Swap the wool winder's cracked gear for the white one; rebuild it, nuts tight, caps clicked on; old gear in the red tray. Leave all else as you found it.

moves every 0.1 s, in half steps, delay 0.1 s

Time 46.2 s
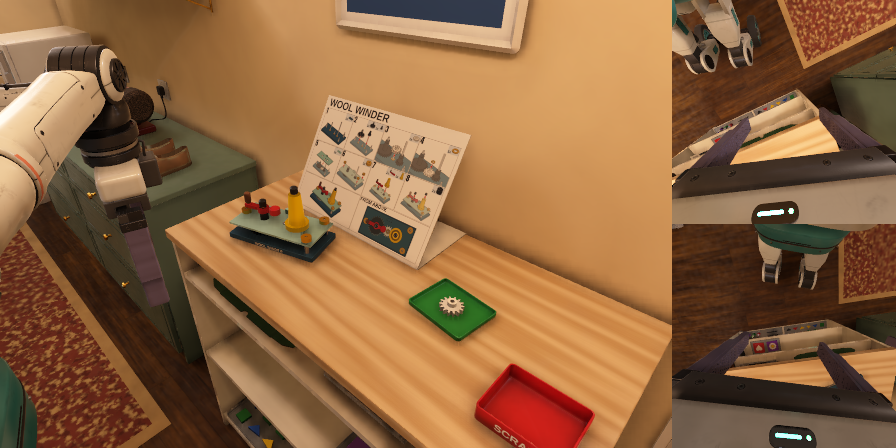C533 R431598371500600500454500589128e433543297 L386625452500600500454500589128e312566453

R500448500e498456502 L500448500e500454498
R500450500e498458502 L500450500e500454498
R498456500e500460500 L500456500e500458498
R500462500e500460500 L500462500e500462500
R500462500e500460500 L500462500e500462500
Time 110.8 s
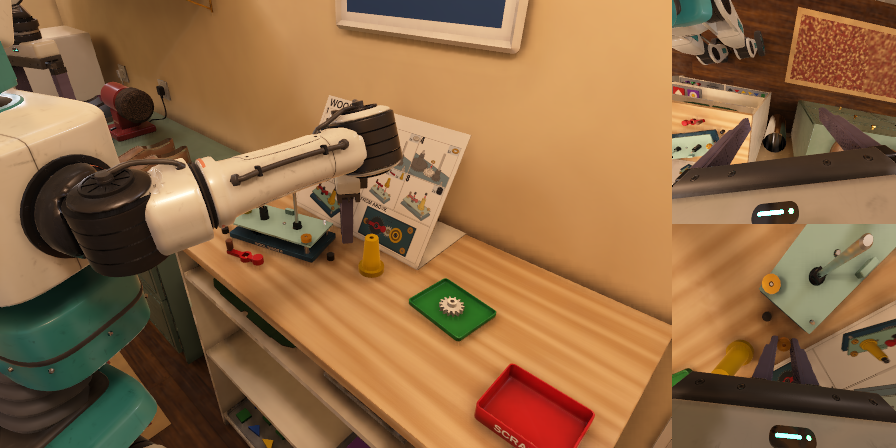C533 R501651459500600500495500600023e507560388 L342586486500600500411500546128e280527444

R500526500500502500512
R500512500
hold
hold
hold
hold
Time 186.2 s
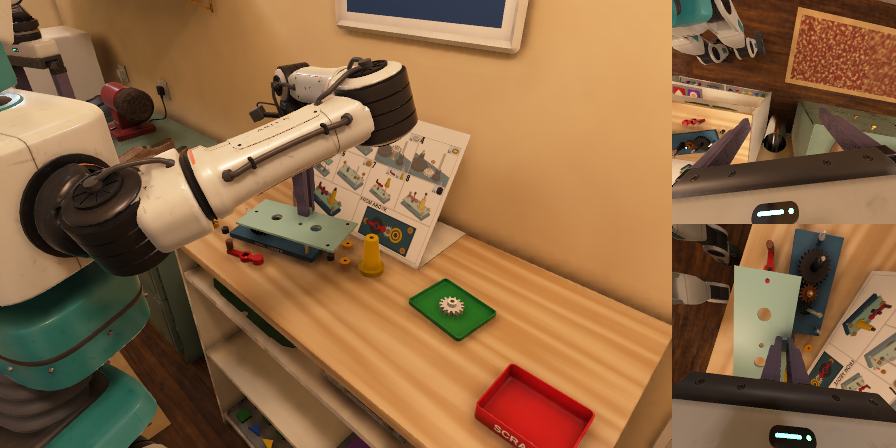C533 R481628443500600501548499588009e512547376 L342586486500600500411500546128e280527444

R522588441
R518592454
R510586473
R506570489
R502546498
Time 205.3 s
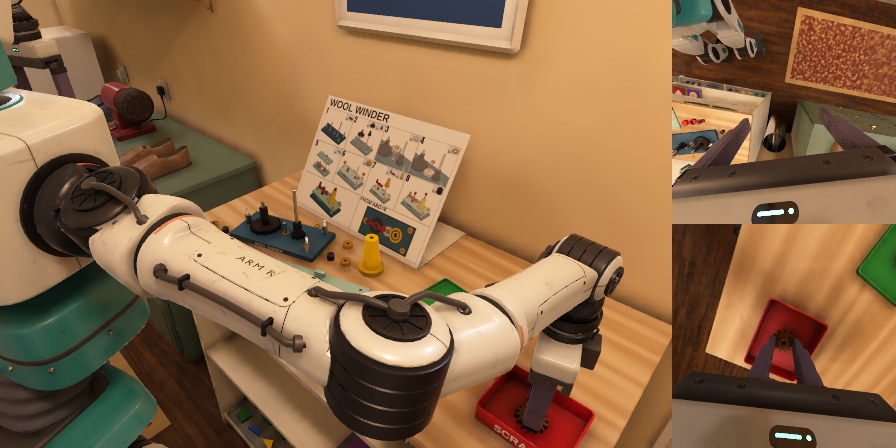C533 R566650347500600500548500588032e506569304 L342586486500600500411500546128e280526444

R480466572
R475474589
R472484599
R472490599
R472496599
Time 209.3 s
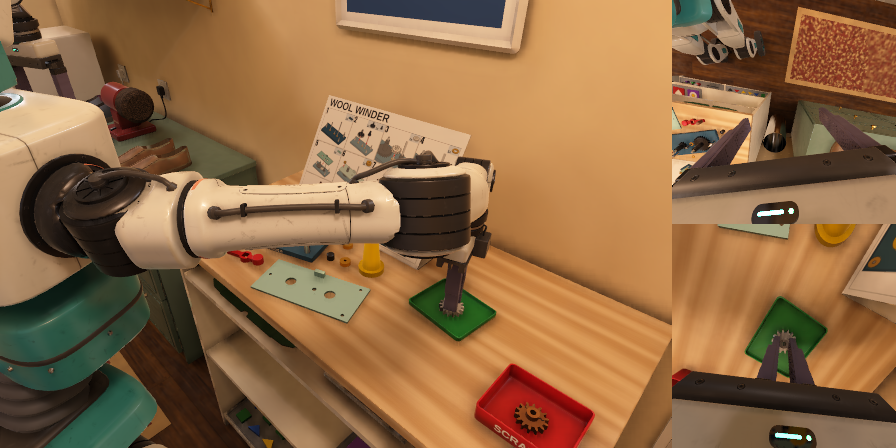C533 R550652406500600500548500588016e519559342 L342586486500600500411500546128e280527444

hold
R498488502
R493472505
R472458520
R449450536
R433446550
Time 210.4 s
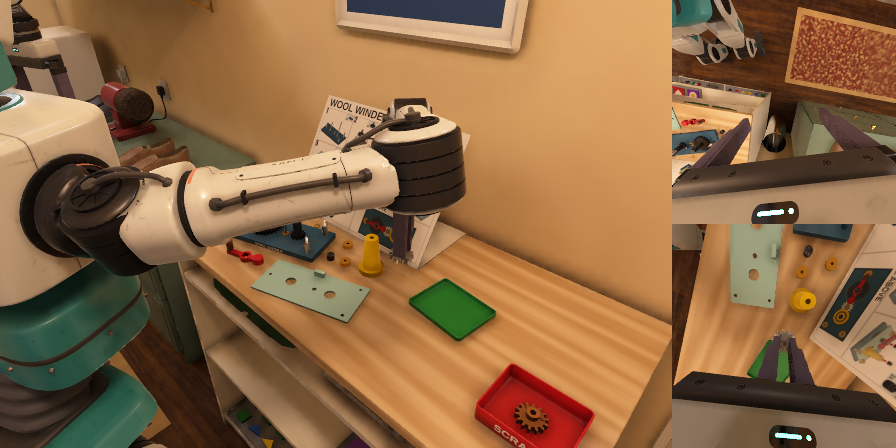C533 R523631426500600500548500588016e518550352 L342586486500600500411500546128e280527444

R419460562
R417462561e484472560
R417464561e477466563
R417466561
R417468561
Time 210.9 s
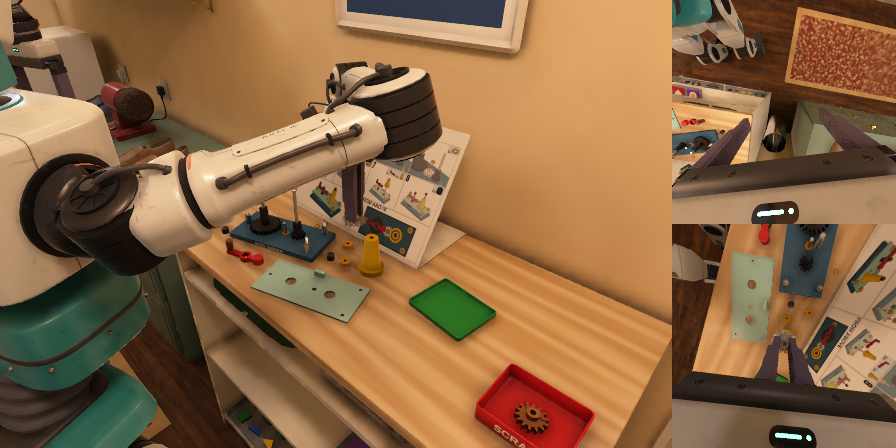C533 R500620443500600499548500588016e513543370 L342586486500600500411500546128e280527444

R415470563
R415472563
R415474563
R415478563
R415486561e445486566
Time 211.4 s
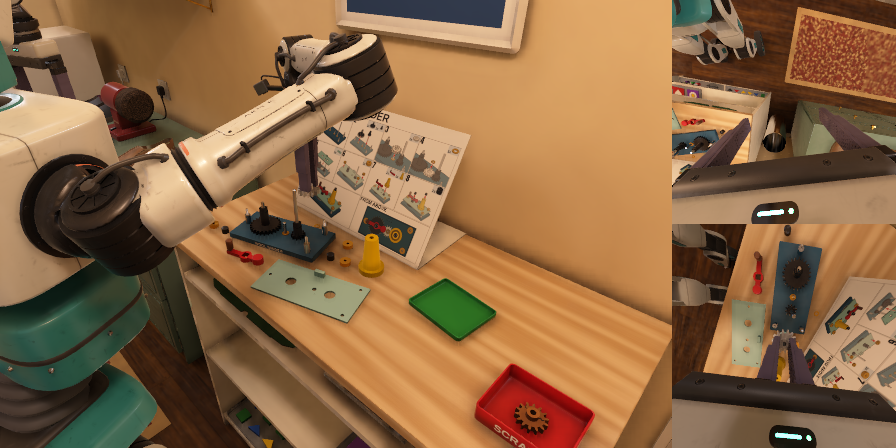C533 R476613460500600499548501588016e501539390 L342586486500600500411500546128e280527444

R426502555
R444522544
R470552523
R490578509
R500592500
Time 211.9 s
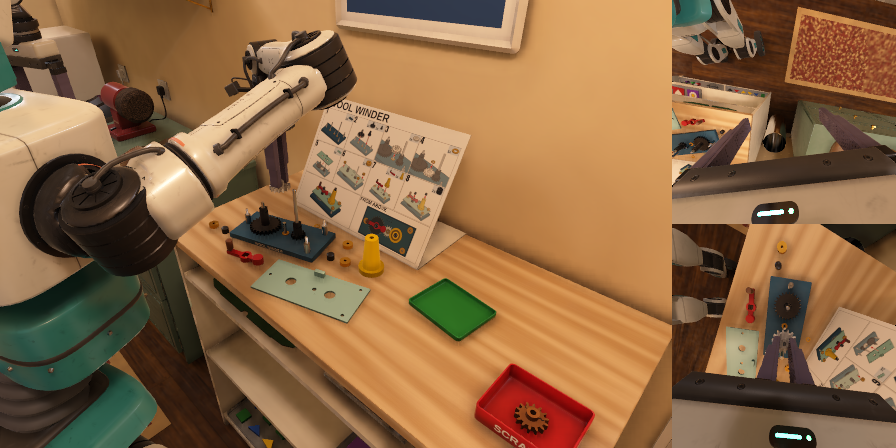C533 R464620469500600499548501588016e492540401 L342586486500600500411500546128e280527444

R500590500
R500568500
R500542500
R500518498
hold
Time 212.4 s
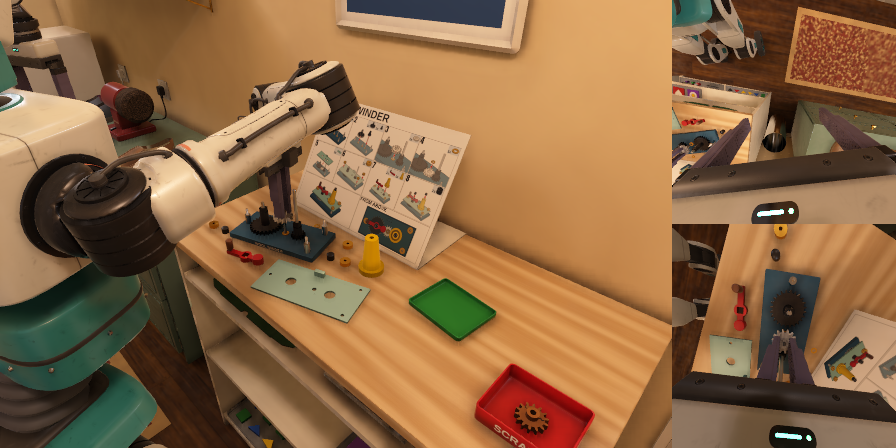C533 R464638469500600500548500588016e493550403 L342586486500600500411500546128e280527444

R502500500
hold
R500500500
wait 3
R500502500500502500500
R500504500
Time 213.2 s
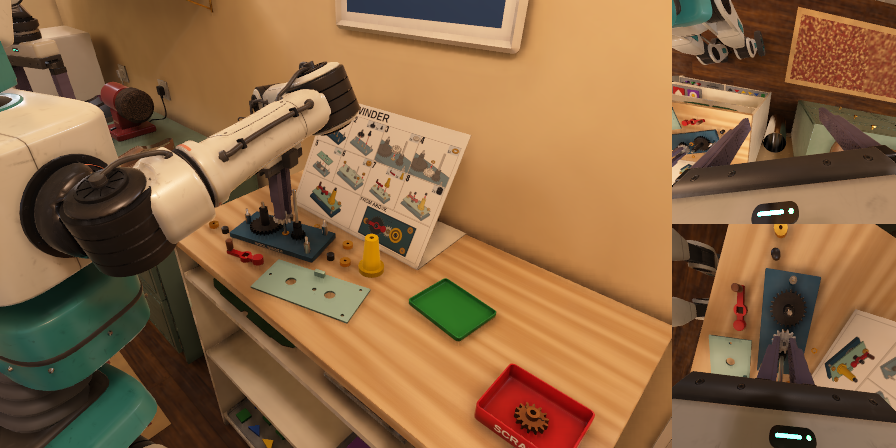C533 R464639469500600500548500588016e493550403 L342586486500600500411500546128e280527444

R500508498500502500500
R500510500
R500512500
R500512500
R500510500
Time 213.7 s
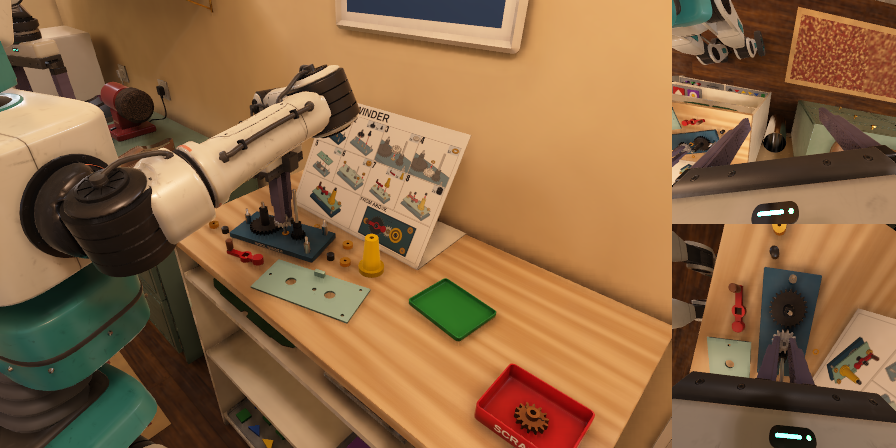C533 R464641469500600500549500587016e493552404 L342586486500600500411500546128e280527444

R500510500
R500512500
R500512500
R500512500
R500510500
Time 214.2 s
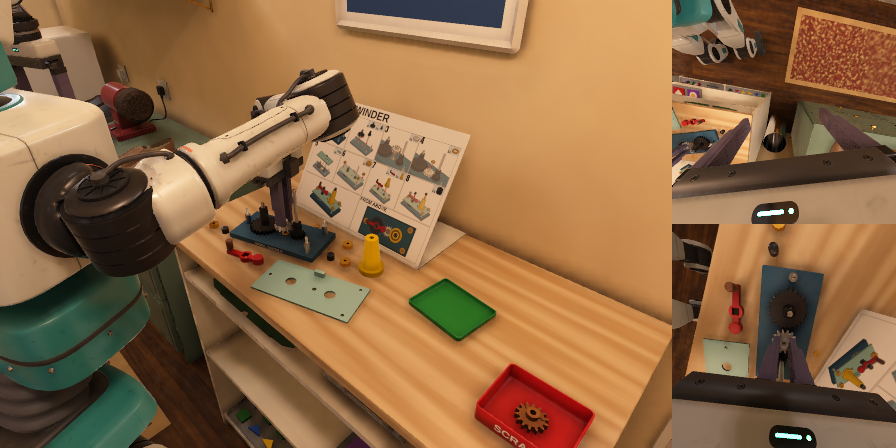C533 R464644469500600500549500587016e493554404 L342586486500600500411500546128e280527444

R500510500
R500512500
R500512500
R500510500
R500508500
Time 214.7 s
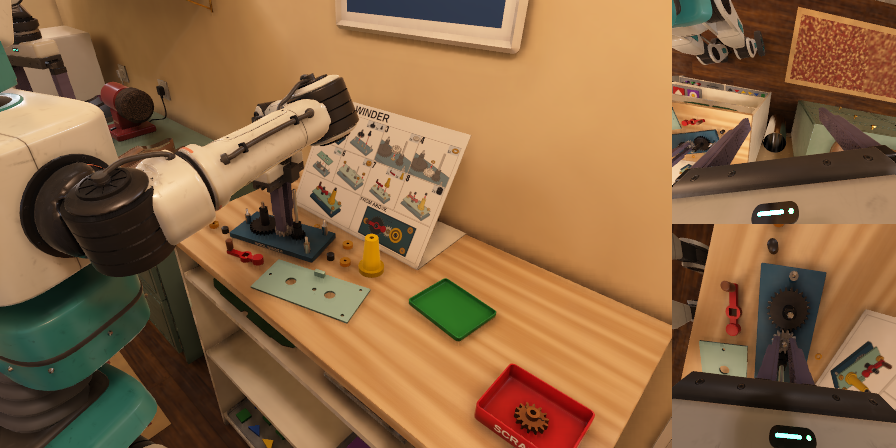C533 R464647469500600500549500587016e493555404 L342586486500600500411500546128e280527444

hold
R500502500500500500516
hold
hold
hold
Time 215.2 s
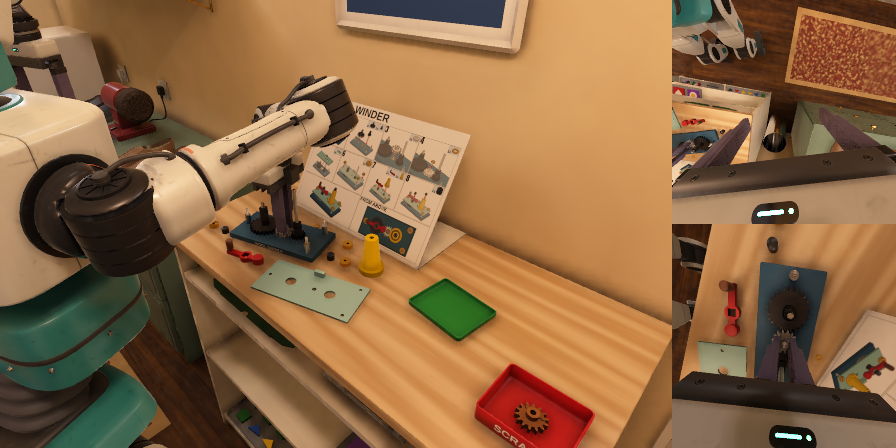C533 R464648469500600500549500587026e493556405 L342586486500600500411500546128e280527444

hold
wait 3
R500488500
R502476500500502500500e501480496
R504462503500510500500
R509458508500522500500
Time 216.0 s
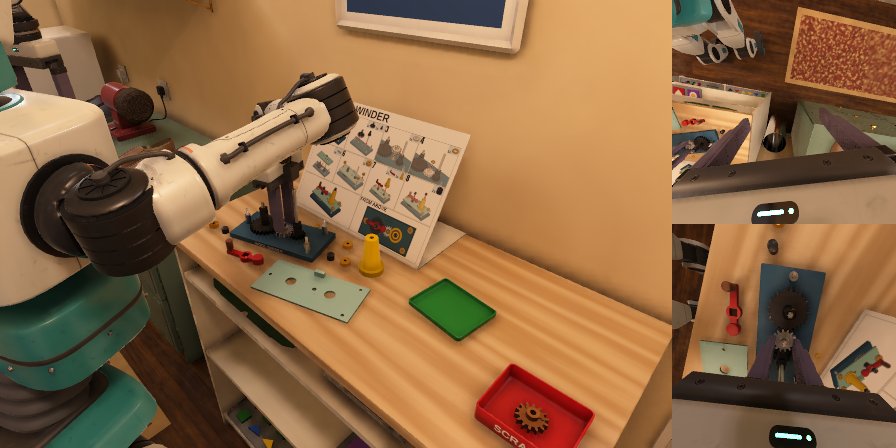C533 R464645469500600500551500586032e493552404 L342586486500600500411500546128e280526444

R521472518500552500500
R532490526500582500497
R538504529500596500500
R540512531500596500500
R537518532500596498500
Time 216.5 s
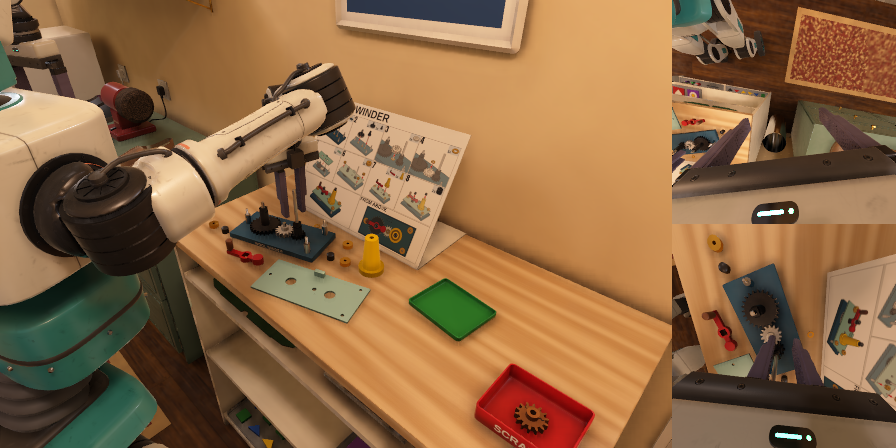C533 R471640474500600500589501546032e491552405 L342586486500600500411500546128e280526444

R538526530500596498500
R536536528502592498500
R532542526502582498500
R519538517502552498500
R511528510500524498500
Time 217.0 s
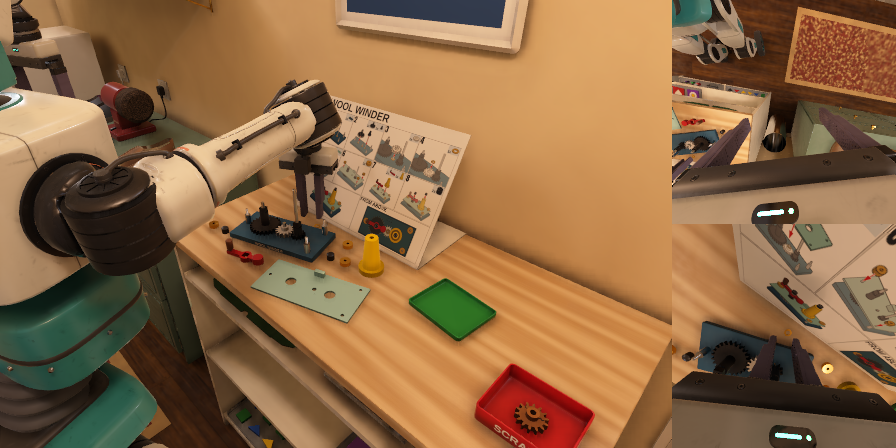C533 R481648482500600500593500462029e486559410 L342586486500600500411500546128e280526444

R506514503
R502504500
hold
hold
hold
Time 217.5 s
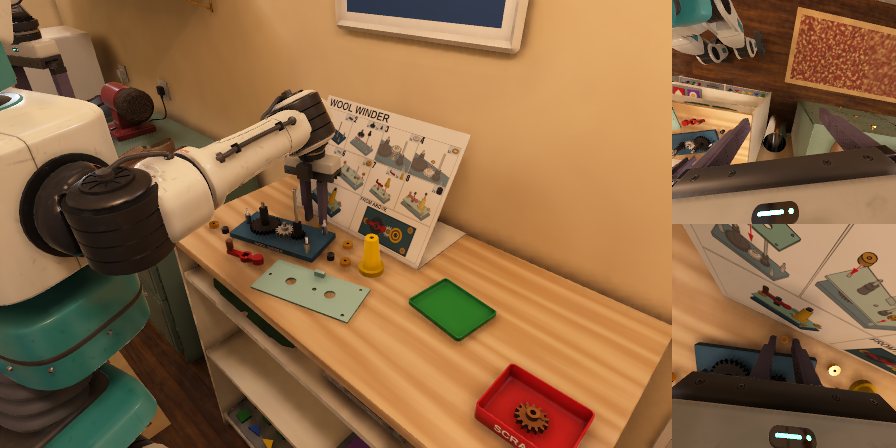C533 R482652483500600500588499452029e484562412 L342586486500600500411500546128e280526444

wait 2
R500508500
R502514500
R502518500
R500516500
R500512500
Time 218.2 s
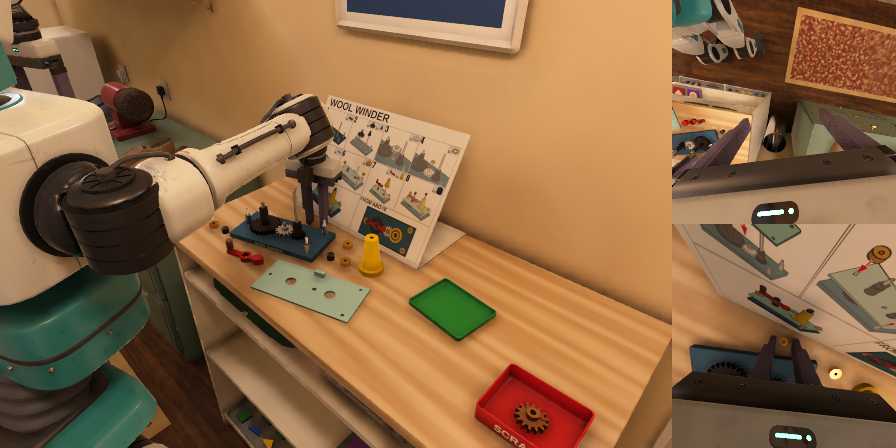C533 R482655483500600500588499453029e484564412 L342586486500600500411500546128e280526444

R500506500
hold
hold
hold
R500502500500500502484
hold
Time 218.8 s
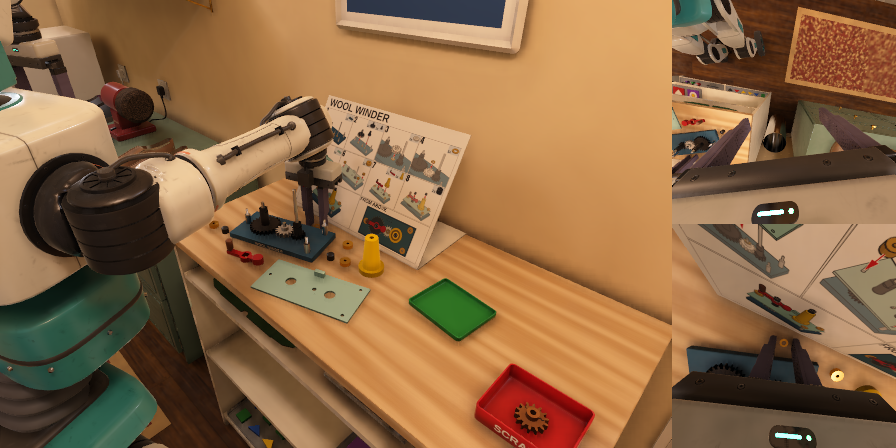C533 R482656483500600500588500453028e484565412 L342586486500600500411500546128e280526444

hold
hold
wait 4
R500500500
R500498500
R500494500
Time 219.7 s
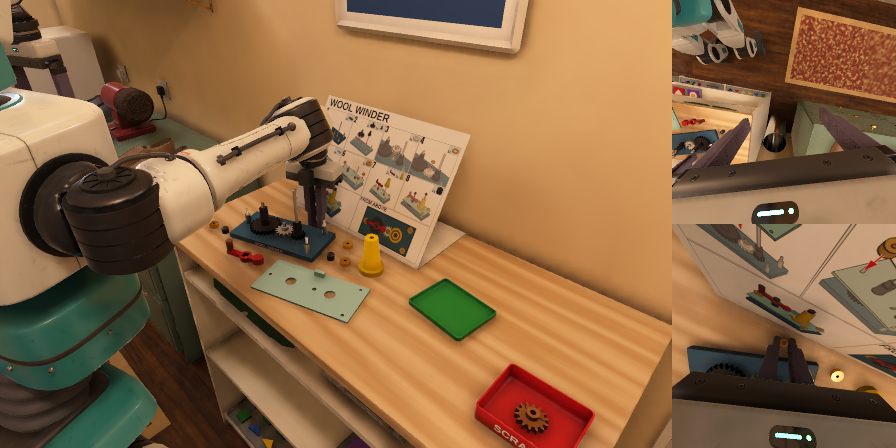C533 R482656483500600500588500453015e484565412 L342586486500600500411500546128e280526444

R500492500
R500492500
R500490500
hold
hold
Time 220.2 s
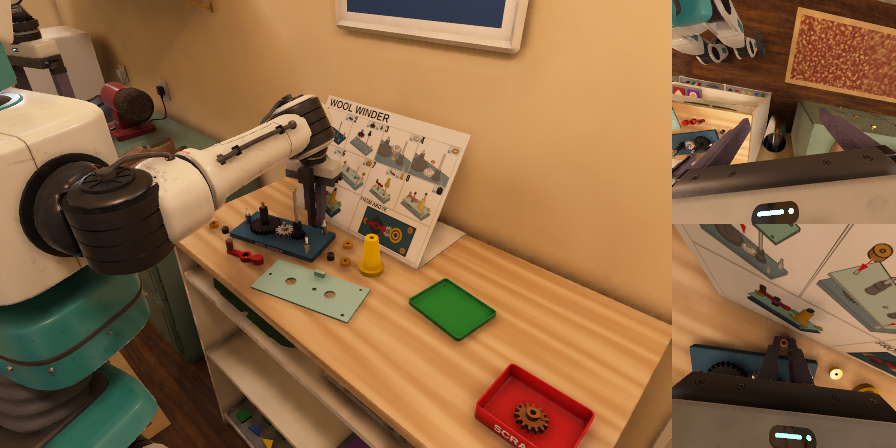C533 R482654483500600500588500453015e484564412 L342586486500600500411500546128e280526444

hold
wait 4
R498490498500494498500e502484498 Le502500500
R493476495500484498500e507474495
R482464487500454500500e517466485
R469458477500426502500e523464482
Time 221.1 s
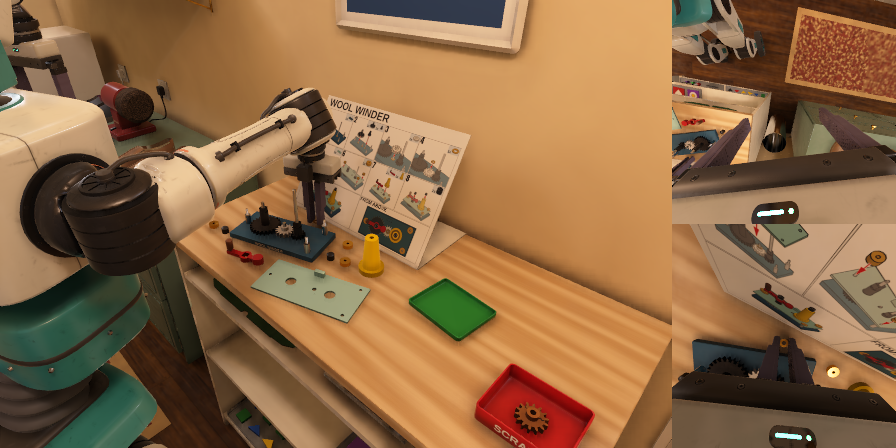C533 R481650482501600500592499462015e486559410 L342586486500600500411500546128e280526444

R464460472500410502500e524464480
R462464471500404500500
R460472469500402500500
R460478469498402500500
R462484470498404500500
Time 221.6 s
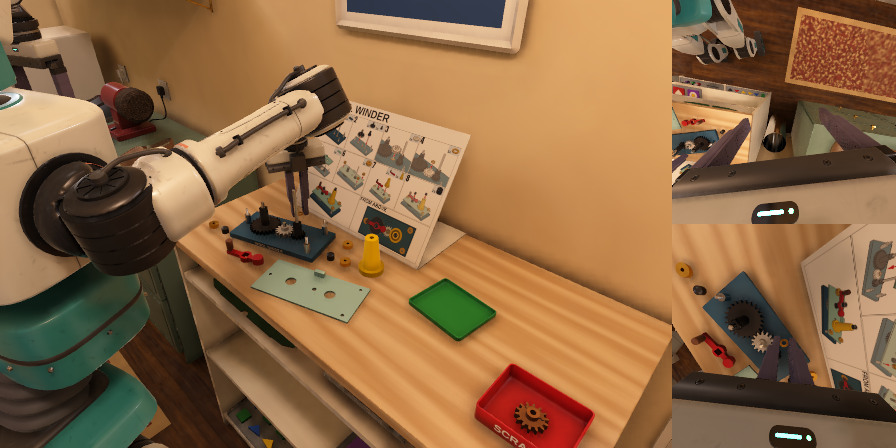C533 R471641475500600501588499547015e492551405 L342586486500600500411500546128e280526444

R464492472498410502500
R477504480498438502500
R487514490500468502500
R494512497500488500500
hold
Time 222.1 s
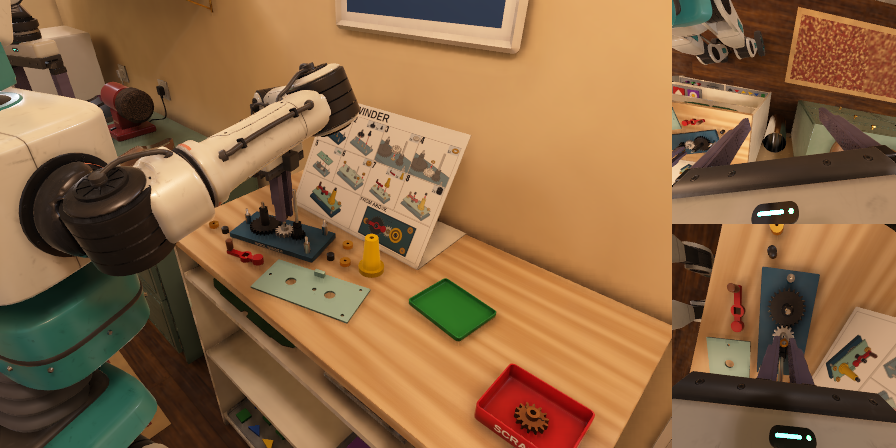C533 R464641469500600501548500588015e493552403 L342586486500600500411500546128e280526444

hold
hold
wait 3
R498502500
R498504500
R500508500
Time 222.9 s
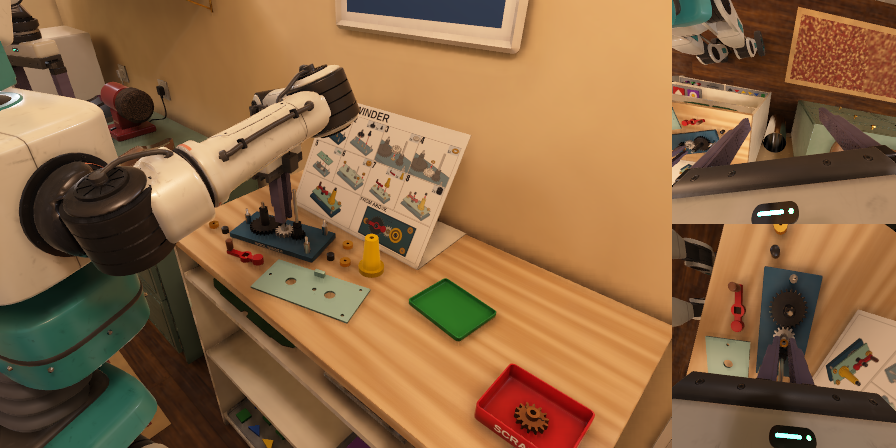C533 R464641469500600500548500588015e493552404 L342586486500600500411500546128e280526444

R500510500
R500512500
R500512500
R500512500
R500512500
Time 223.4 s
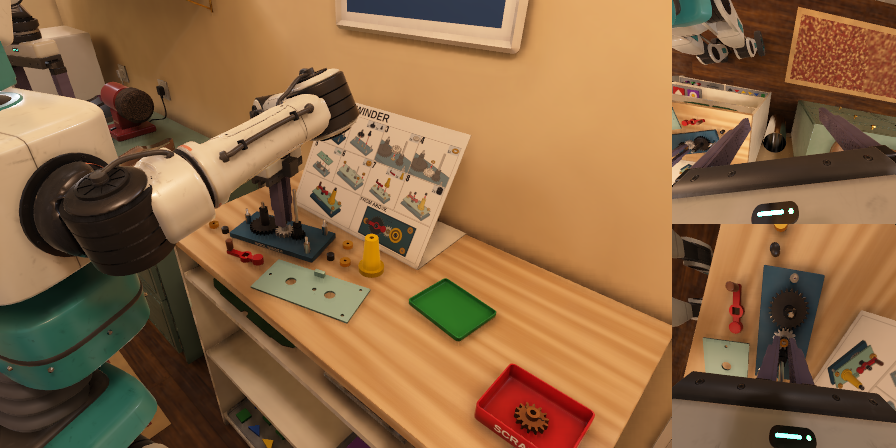C533 R464644469500600500548500588015e493553404 L342586486500600500411500546128e280526444

R500510500
R500506500
R500502500500500500515
hold
hold
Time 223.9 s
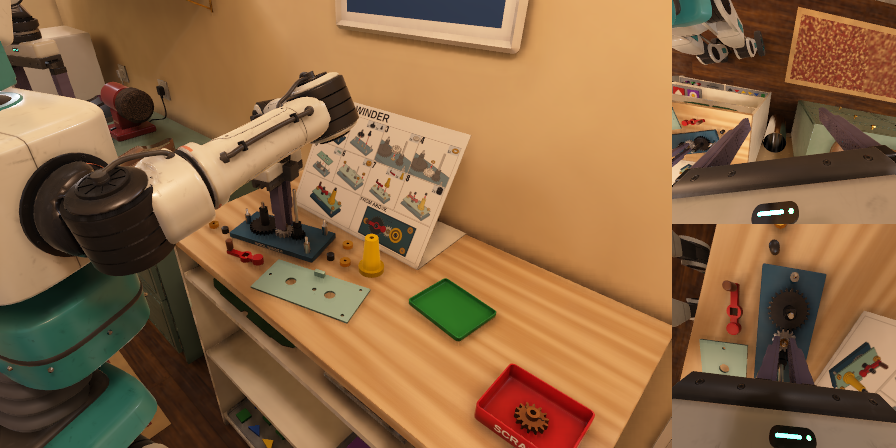C533 R464646469500600500548500588015e493554404 L342586486500600500411500546128e280526444

hold
hold
hold
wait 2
R500486500
R500468500
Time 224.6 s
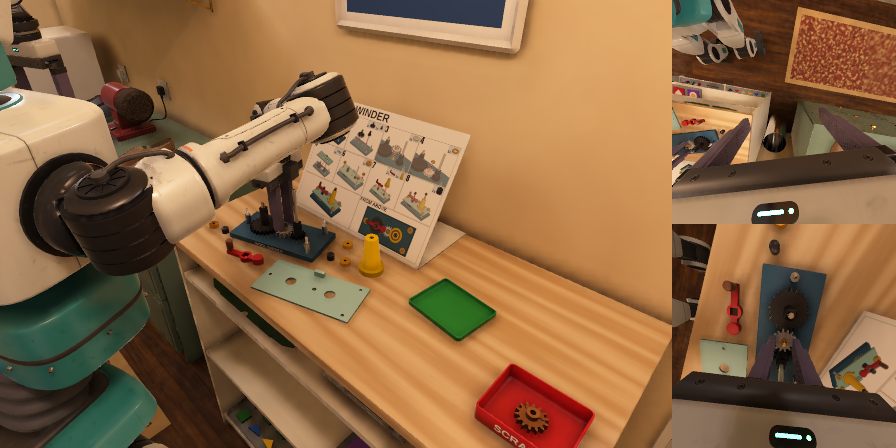C533 R464646469500600500548500588030e493554404 L342586486500600500411500546128e280526444

R500442500
R500420498e502456486
R503402492e503446480
R509400483e508448473
R520414465e523456459
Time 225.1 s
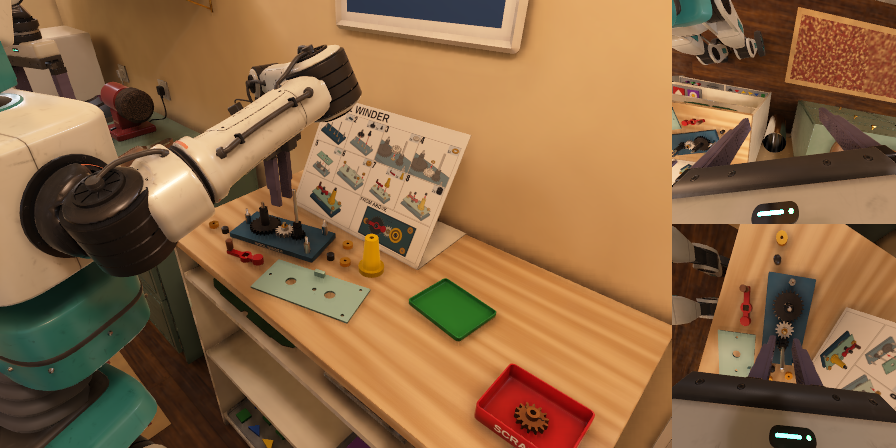C533 R465623468500600501548499588030e494542399 L342586486500600500411500546128e280527444

R533440445498500502497e536464443
R544484428e548486433
R547526421
R545556424
R542570430
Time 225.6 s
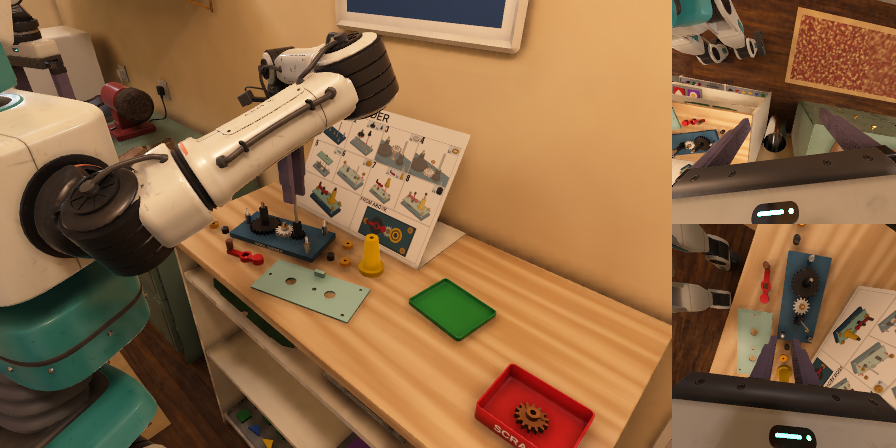C533 R476621449500600500548500588027e507540382 L342586486500600500411500546128e280527444

R539578435
R534582441
R528582450
R523578459e517528472
R516560474e508518487
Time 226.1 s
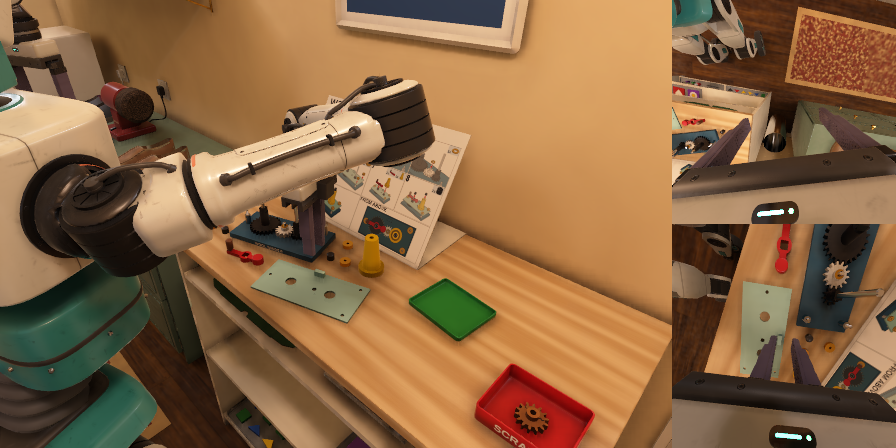C533 R485643434499600500548500588027e514550370 L342586486500600500411500546128e280527443

R508538489
R503518496
hold
hold
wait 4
R500506500
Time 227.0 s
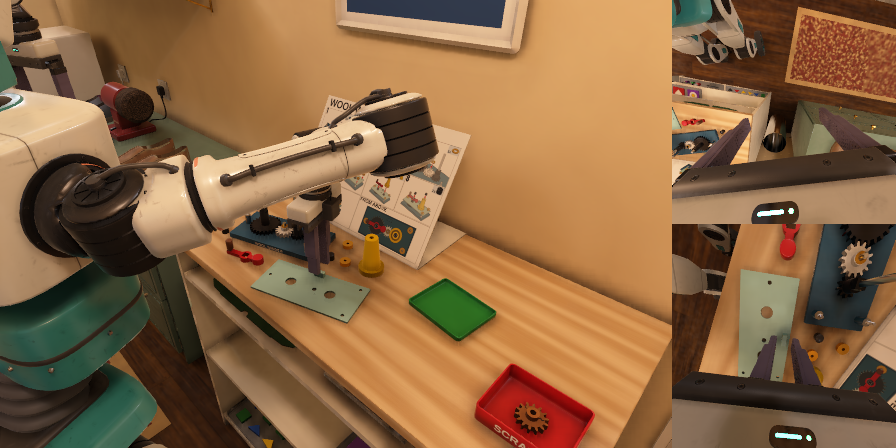C533 R486648433500600500548500588027e515551370 L342586486500600500411500546128e280527444

R500514500
R500522500
R500524500
R498520500
R500514500
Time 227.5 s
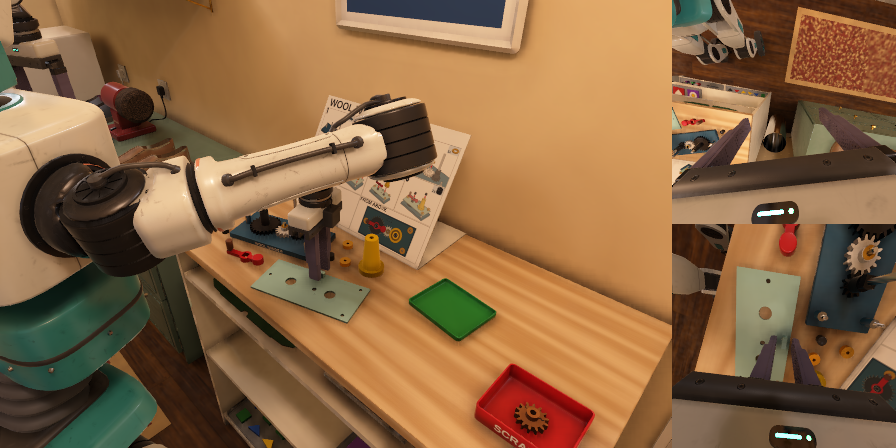C533 R486653433500600500548501588027e515554371 L342586486500600500411500546128e280527444

R500508500
hold
hold
R500500500502500498473
hold
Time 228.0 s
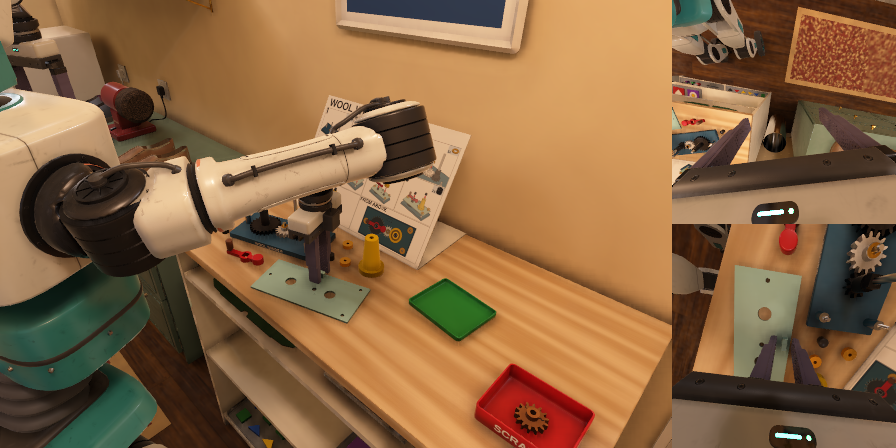C533 R486655433500600500548500588027e515554372 L342586486500600500411500546128e280527444

R500500500500500500500
hold
hold
hold
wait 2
R500486500
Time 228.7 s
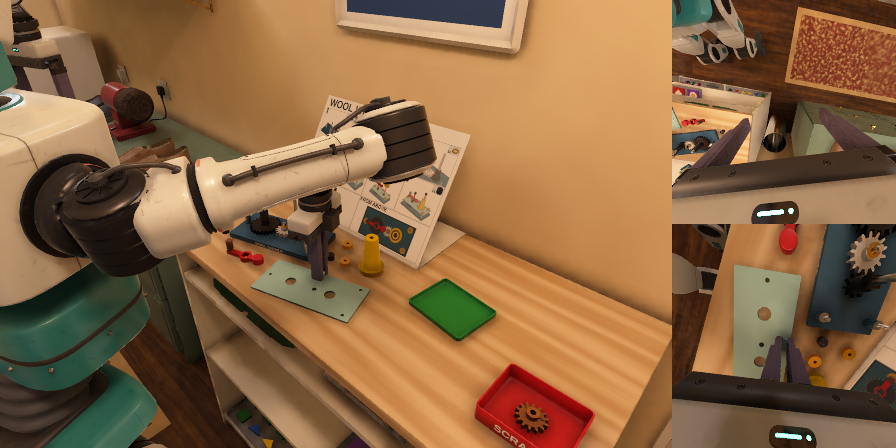C533 R486655433500600500548500588009e515554371 L342586486500600500411500546128e280527444

R500466502
R497438508
R493416515
R487404528e489456508
R481404543e479454529
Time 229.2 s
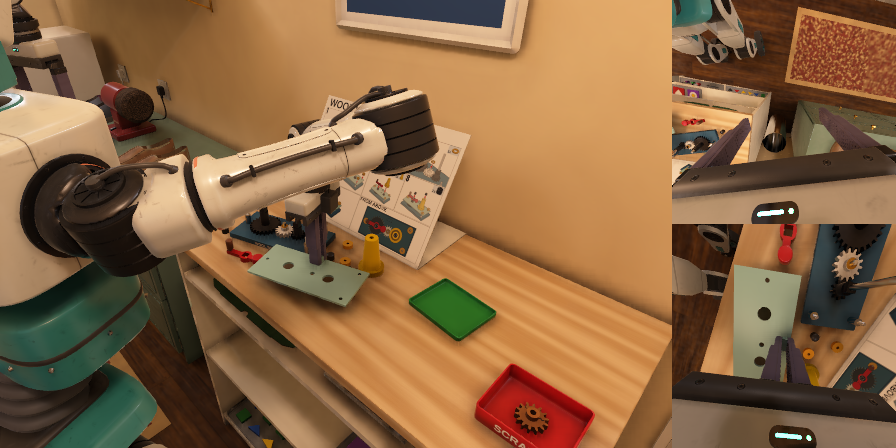C533 R485642434500600501548499588009e515549370 L342586486500600500411500546128e280527444

R476412561e472460546
R472422572e464466559
R469432580
R463442587
R460456593
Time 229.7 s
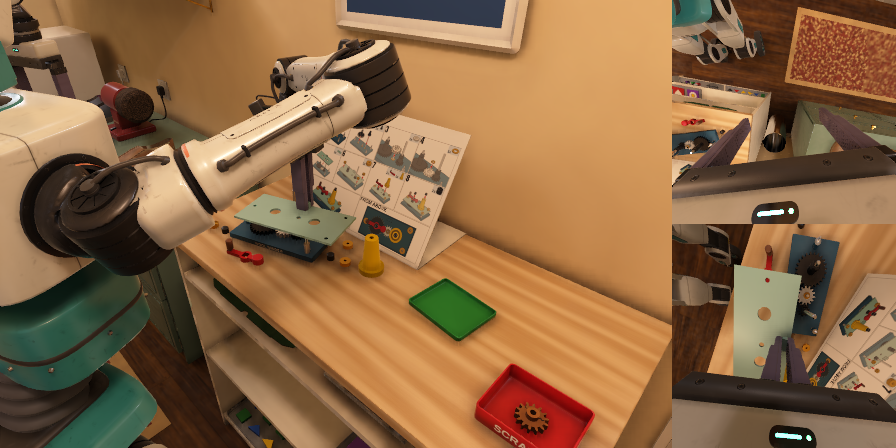C533 R477618454500600500548500588009e503538387 L342586486500600500411500546128e280526444

R460470597
R462488595
R466504586
R479518555
R492522527
